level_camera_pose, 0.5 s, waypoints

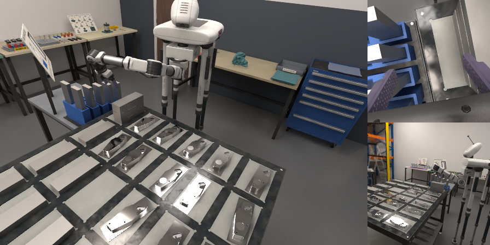R -448 611 1259, 23 92 32, 83 -1 -56, 96. Base. Camera 820, 4 58 81, 100 -6 0
R388653565523592532583499444096 B500500500

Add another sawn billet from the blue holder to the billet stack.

R344650582488598482583500444096
